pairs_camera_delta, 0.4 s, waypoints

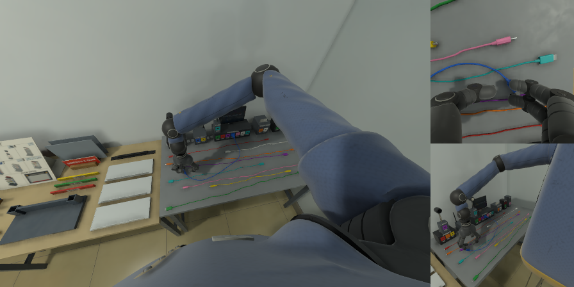R -177 169 896, 1 61 79, -100 -5 5, 22, tips 0 -23 159, 15 22 160, -15 22 160. Base. Head -12 50. Camera 1621, 0 -64 -77

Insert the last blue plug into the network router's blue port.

position x=-15 y=-2 z=+1 rotation rx=-0.1 ry=-20.5 rz=-24.7 grip=+1 thumb thumb_x=+0 thumb_y=+0 thumb_z=+0 index index_x=+0 index_y=+0 index_z=+0 middle middle_x=+0 middle_y=+0 middle_z=+0 | base forward=+0 left=+0 turn_left=+0.0
